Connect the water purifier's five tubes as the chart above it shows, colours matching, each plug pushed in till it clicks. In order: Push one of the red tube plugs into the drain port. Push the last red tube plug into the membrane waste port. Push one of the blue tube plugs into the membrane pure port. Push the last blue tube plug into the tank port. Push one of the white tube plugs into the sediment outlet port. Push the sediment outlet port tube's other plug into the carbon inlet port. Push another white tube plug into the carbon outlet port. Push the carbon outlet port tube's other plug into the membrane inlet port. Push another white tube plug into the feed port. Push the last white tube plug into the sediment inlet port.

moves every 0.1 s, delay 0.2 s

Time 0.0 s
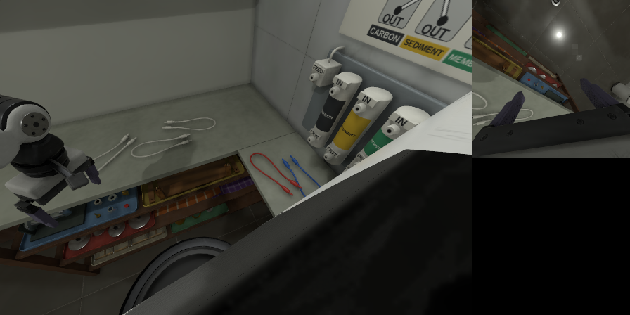C551 R403598294479597488482484403110e415544211 E469551

hold
B500502497
B499506490
B498512481
B497518471
B496524462
B495529455
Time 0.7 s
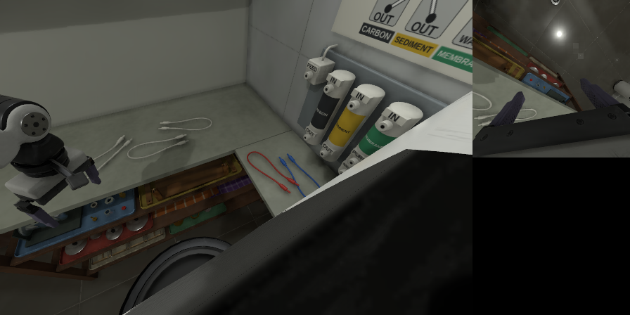C551 R403598294479597488482484403110e415544211 E469551

B495533448
B495536442
B495539438
B495541436
B495541435
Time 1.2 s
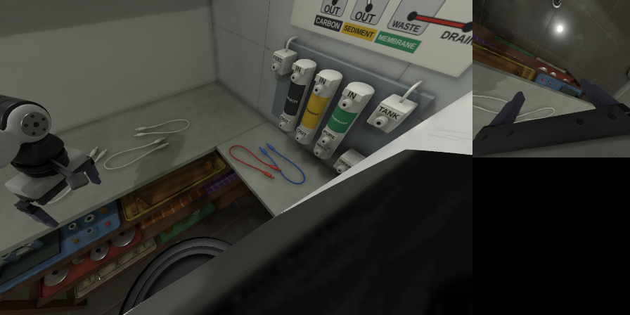C551 R403598294479597488482484403110e416544210 E469551

B494541435
B494540436
B495538439
B496535444
B496531451
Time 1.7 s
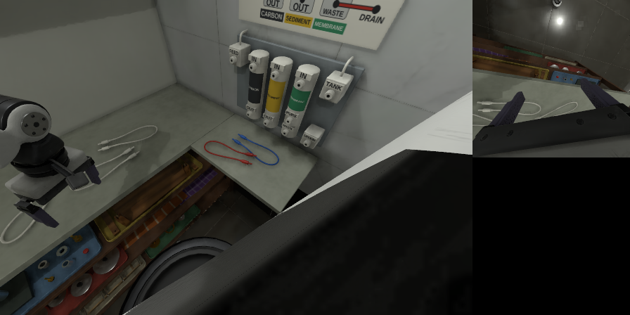C551 R403598294479597488482484403110e416544210 E469551

B496526458
B496521465
B497516474
B498511483
hold
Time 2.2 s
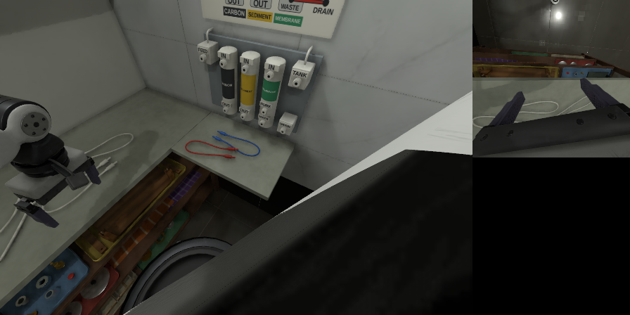C551 R403598294479597488482484403110e415544211 E469551

hold
hold
hold
hold
E501499
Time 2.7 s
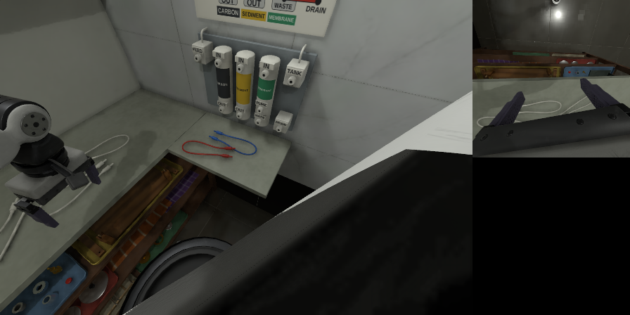C551 R403598294479597488482484403110e415544211 E469551

E514489
E535472
E550459
E546462
hold
hold
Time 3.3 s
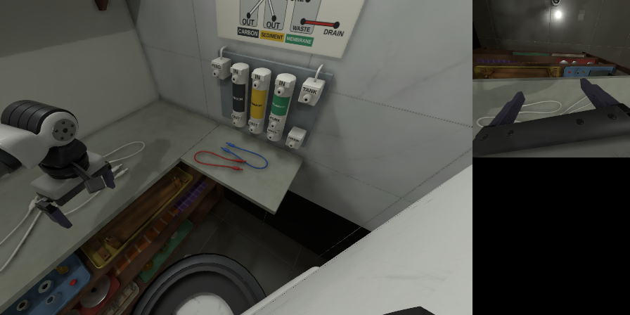C544 R413601306478597491468484407110e413546222 E477544

hold
hold
hold
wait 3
R502501501500501499500
R507502502500502497500
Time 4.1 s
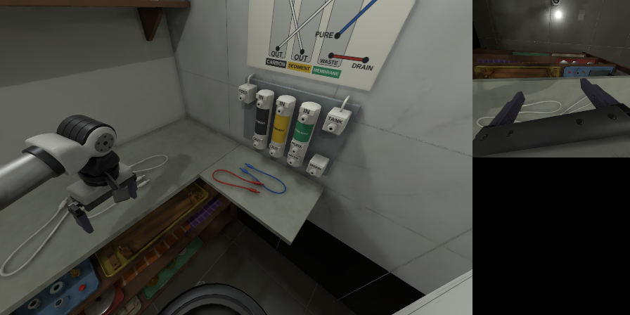C541 R419602311477597492461484409110e413548228 E481541

R511503503500504495500e499501502
R516505505500506493500e499500502
R521506506500508491500e498503504
R525506507501509488500e498504504
R530505508501510486500e498502504
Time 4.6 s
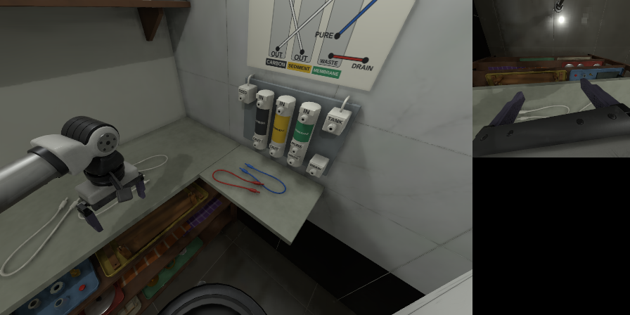C541 R426604313487599494452489413110e412549229 E481541

R535505508502512484500e498503506
R540504508503513482500e497506506
R544501509503514481500e496507508
R548498509504514479500e496508510
R551494508505514477500e496508509
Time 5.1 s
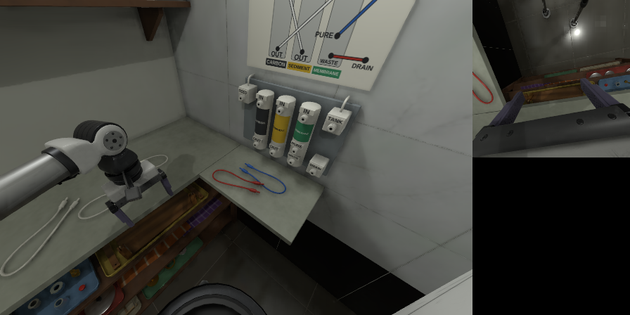C541 R446606318517599498433510427110e411551233 E481541

R554489508506514475500e496508510
R556484508508514473500e497508511
R556479508509513472500e496511511
R555472508509512471500e496511513
R554466509510510470500e496511514
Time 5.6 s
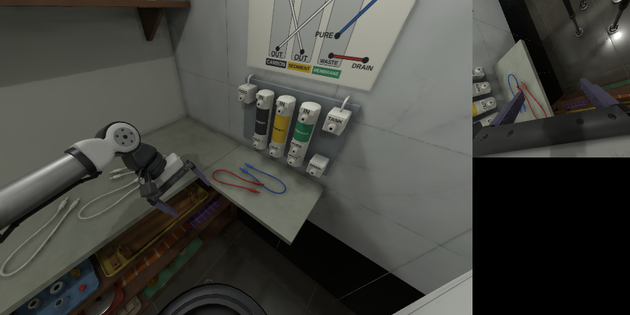C541 R478598323564577500433556452110e409555239 E481541

R550461510511507469500e497511514
R545457512511505468500e497512515
R540454514510502468500e497513515
R534452517509498469500e498514517
R527451520508495470500e498514516
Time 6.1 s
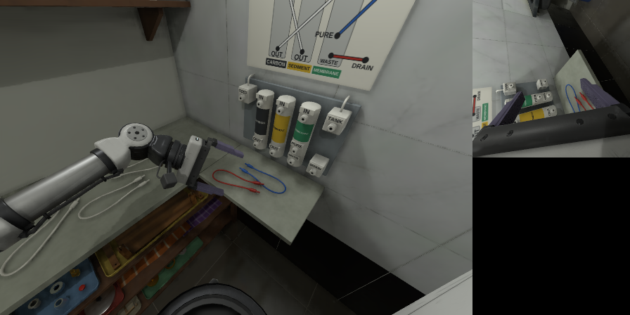C541 R502577329594535503467590471110e407560247 E481541

R520453524506493471500e498514517
R514458528504490473500e499515518
R509463532501488475500e499514517
R504471535498486478500e500514517
R502480538496485482500e501515519
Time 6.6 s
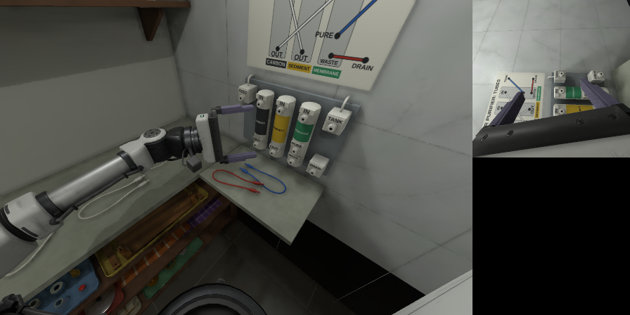C541 R512554344597485519519596480110e406567257 E481541

R501490539493484485500e501515518
R501500538489485489500e502514517
R503511536486486492500e504515519
R506520534484488496500e504517519
R511530529482491500500
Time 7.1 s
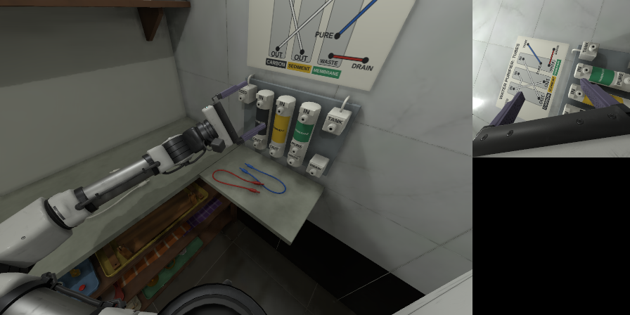C541 R513551364582468548548584476110e408574267 E481541

R515538524480494504500
R520546517478498507500
R524551509477502511500e506496520
R523550501477505514500
R519546494478508516500
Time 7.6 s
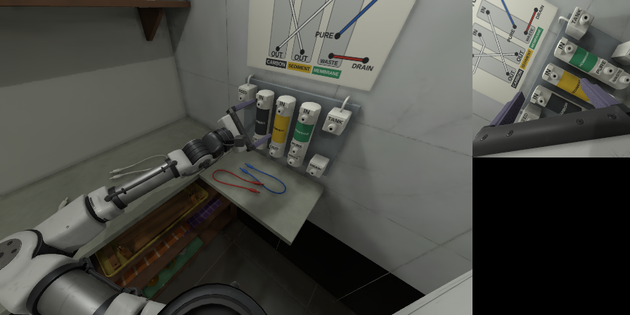C541 R522573375579497562543574449110e411582278 E481541

R512539491480509515500e507507515
R506533488482509515500e507507514
R501529486484508515500e506505512
R497525486485508515500e506503512
R495520485485508514500e506502512
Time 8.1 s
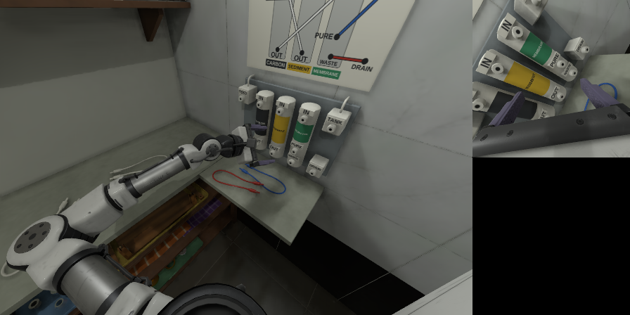C541 R528594369581543539511556418110e414585286 E481541

R492518484486507513500e506503510
R490516483487507513500e506503510
R489513482488508512500e506502510
R489511482489508511500e505502509
R488508483490507511500e505501508
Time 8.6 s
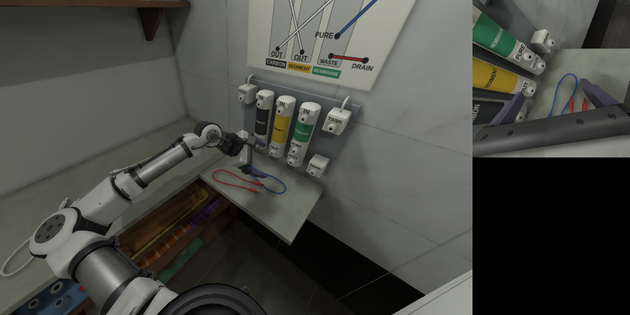C541 R524602360573566517489536407110e417587291 E481541

R487506483490507510500e505501508
R488505484491507509500e505503507
R487504486492506508500e505502507
R488502487493506507500e504500506
R489501487494506506500e504503505
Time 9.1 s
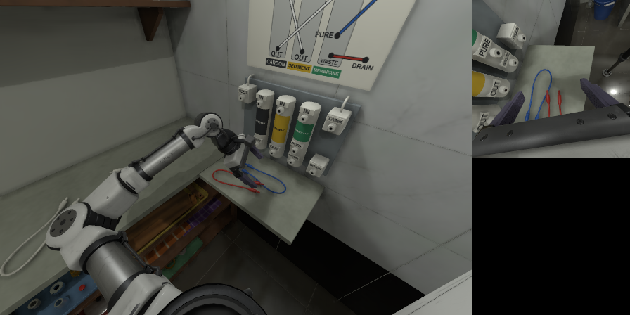C541 R517606351562579495472515405110e420589295 E481541

R490500489495505506500e504502505
R491501491495504505500e503501504
R492500493496504504500e502501503
R494499495497503503500e502500503
R496500496498502502500e501499502
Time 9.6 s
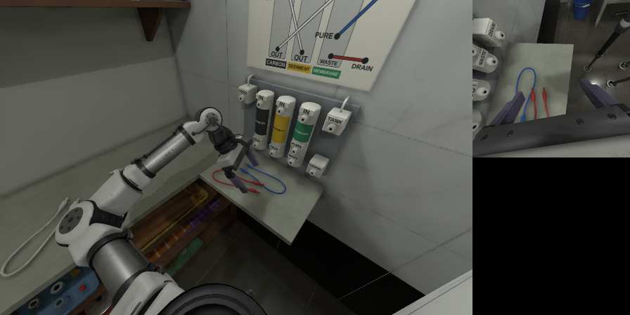C541 R511606345553583482463503407110e421590297 E481541

R497500497499501502500e501501501
Re501500501
hold
hold
hold
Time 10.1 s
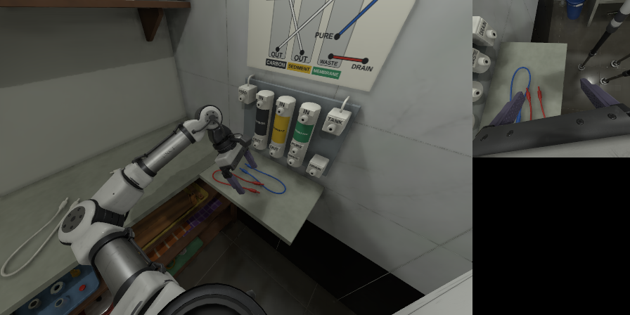C541 R510606344550584479461500408110e422590298 E481541

R501508508500501500460
R501518517500501500460
R500527527500500500460
R500532534e511510512
R499532532500499500500e511510511
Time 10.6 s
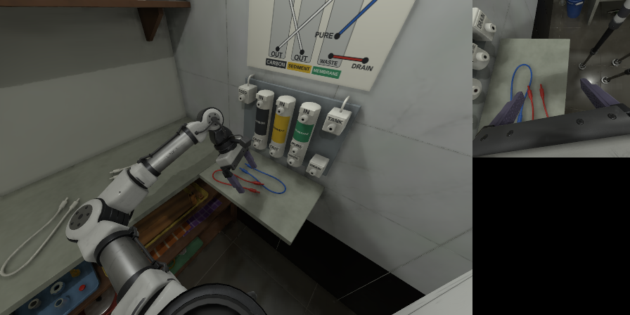C541 R510613351550584478460500408110e424593300 E481541

R499530524500499499460e509511508
R501525513500500500460
R504518505500500500463
R503510501
R501503500
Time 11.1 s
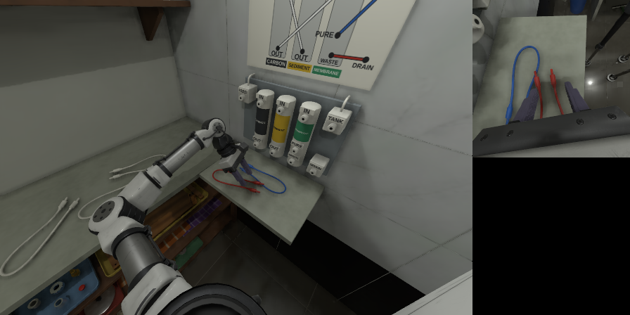C541 R511627362550583478460499408038e429599304 E481541

hold
hold
R500501499
R501503498
R502504498500501500500
R502505498500501499500
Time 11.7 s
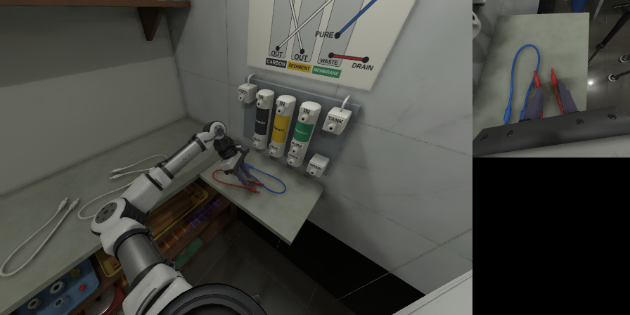C541 R511629361551583478461500408030e429600304 E481541

R502505498500501499500
R502505497
R503504497
R502504498500501499500
R502505498
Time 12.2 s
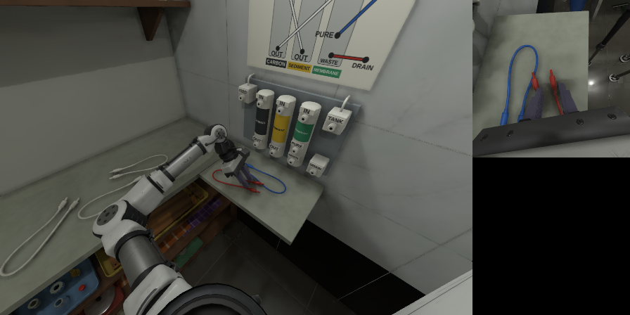C541 R512631360551583477459500409030e429602304 E481541

R502505497
R502504497500501499500
R502504498
R502505498
R502505499
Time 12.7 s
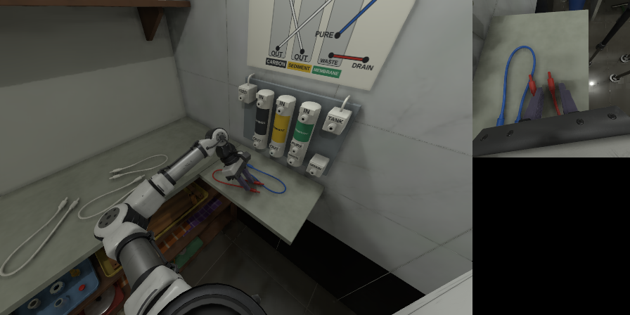C541 R513633359552582476458501409030e429604303 E481541

R501505500
R500506501
R499506501
R500505501
R502504499e500499500
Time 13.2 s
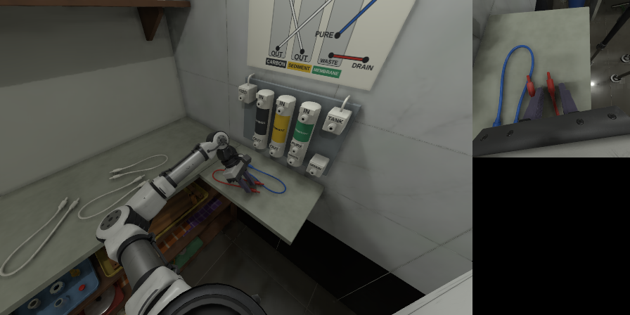C541 R514637359552582476458501409030e430606302 E481541

R504503497e500498501
R504502497
R505502498
R505502498
R505503497
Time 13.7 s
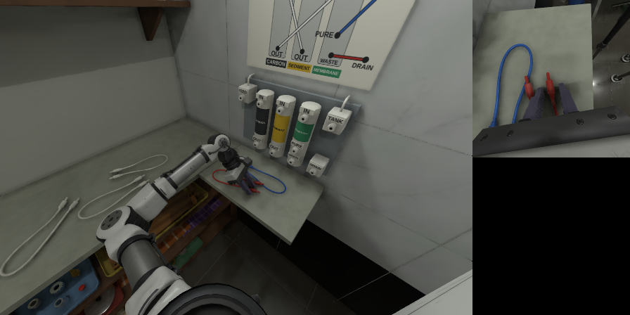C541 R515638358552582476458501409030e430606303 E481541

R500500500
hold
hold
hold
hold
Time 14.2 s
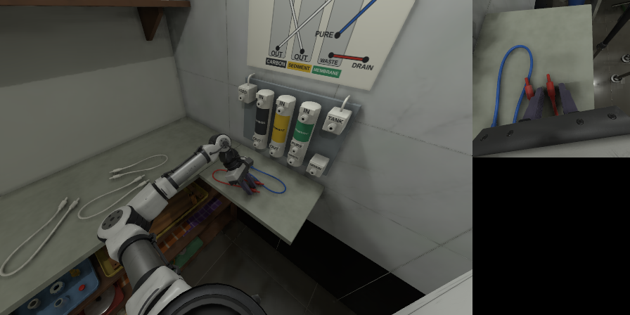C541 R516638358552582476457501410030e430606303 E481541

hold
R500501500500500500470
hold
hold
hold
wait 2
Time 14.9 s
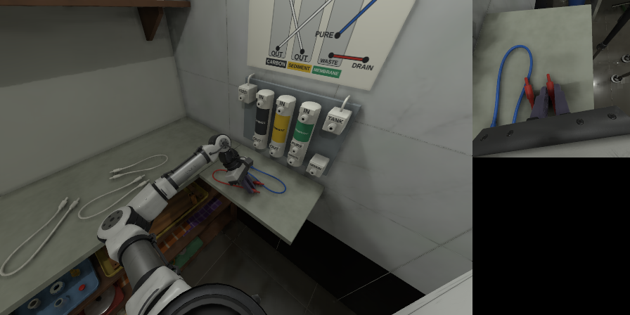C541 R516638358552582476458501409013e430606303 E481541

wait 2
R501491500500499500500
R503480498500497500500
R508473493500492500500
R512472488500486500500e490489493
R516476484500480500500e488490489
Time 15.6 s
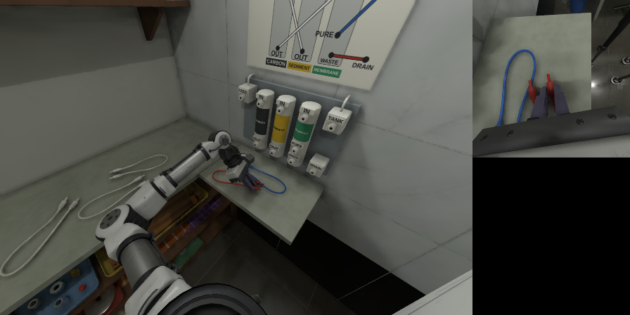C541 R517631356553582479463501407013e429604302 E481541

R519483481499477500500e488491488
R522487481499476500500
R524490481499476500500
R528493482499477500500
R532495483499477500500
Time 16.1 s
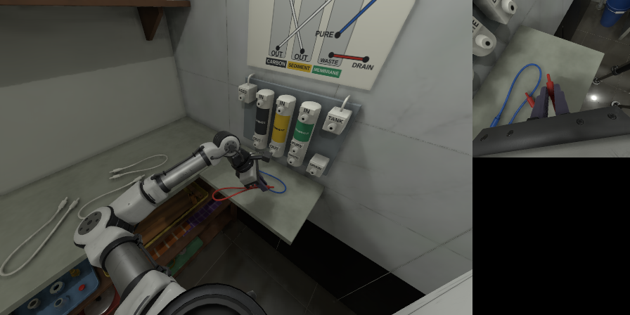C541 R529622347556583503505500400013e423598298 E481541

R535496486499478501500
R535496489499479501500
R530494493499478500500
R523491497499476500500e524477526
R517488501499477500500e522475523
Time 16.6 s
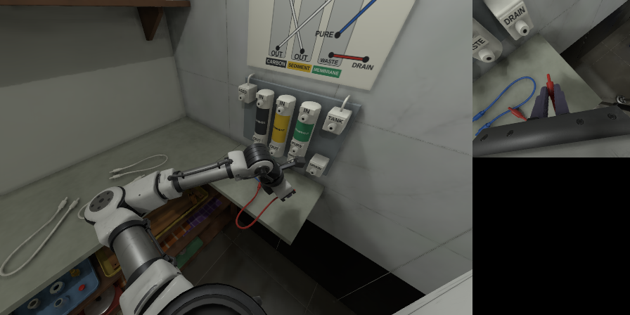C541 R546619340548584525545500411013e431589309 E481541

R513488504499479500500
R513491510499483500500
R515494514500487500500
R514497514500492500500
R511500512
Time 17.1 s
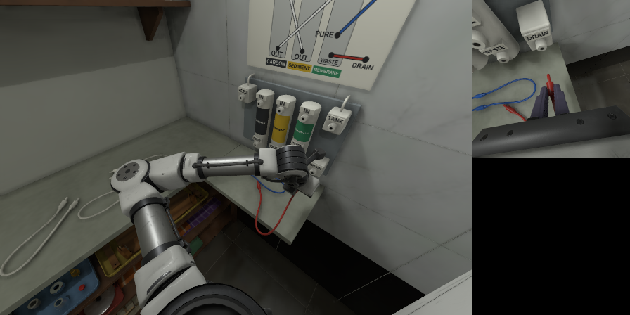C541 R555614344537584540574500432013e444579321 E481541

R506501507
R502500502
hold
hold
hold
R502500501
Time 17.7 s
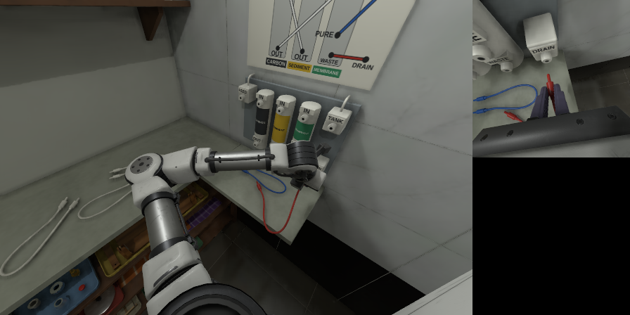C541 R558614347536584540575500434013e448578323 E481541

R504499503
R504499503
R504498503501499499500
R504498504
R505499504
R505499504
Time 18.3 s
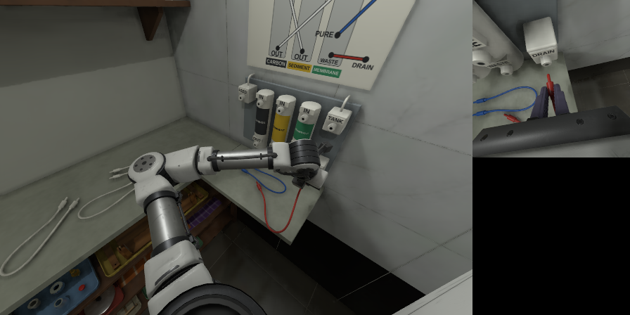C541 R560613349536584541576500435013e450578324 E481541

R504499503
R503500504
R503500505
R504500504
R504500504
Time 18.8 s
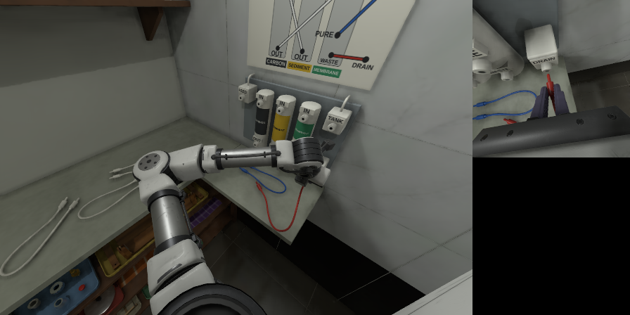C541 R562613351536584541576500435013e452578325 E481541

R504500504
R504500504
R504499505
R505499505
R505500505
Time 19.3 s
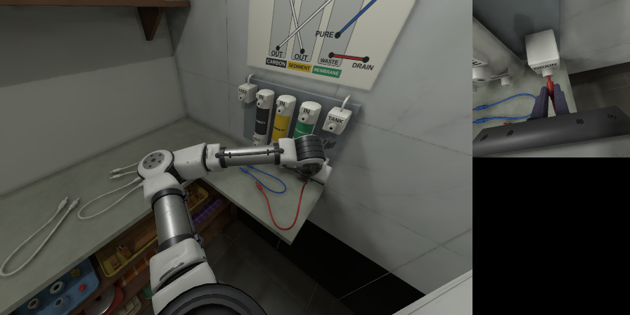C541 R564613353536584541576500435013e454578326 E481541

R505500506
R506500507
R507500508501500500500
R507500508
R507500509501500499500
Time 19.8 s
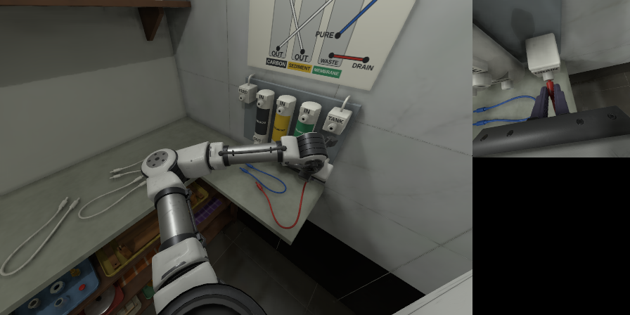C541 R565613355535584541576500435013e457578328 E481541

R509501510501500499500
R501501501501500500500
hold
hold
hold
